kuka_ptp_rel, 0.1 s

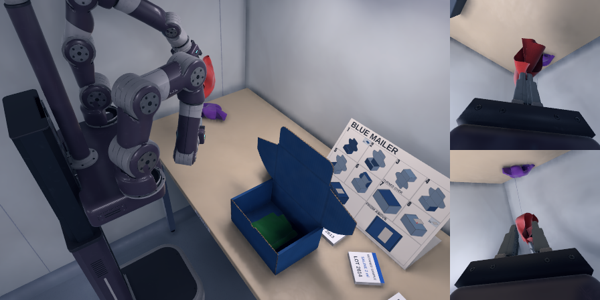R joints -16 17 61 118 -38 -95 -10, 347 38 235, 57 81 -15, -82 58 0, 30. L joints -11 -3 10 119 -24 34 59, 434 167 365, 41 15 -90, -48 87 -7, 2. Torso joints 813. Base. Camera -64 -870 951, 38 65 -66, 85 -53 -3

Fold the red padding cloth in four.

R: PTP_REL {A1 -1.13, A2 -1.92, A3 -1.46, A4 1.56, A5 1.64, A6 0.78, A7 1.49}
R: GRIP(23.9)
L: PTP_REL {A1 0.04, A2 -0.24, A3 -0.66, A4 -1.38, A5 1.33, A6 2.06, A7 -1.64}
L: GRIP(0.0)
SET_torso({t1 -10.3})
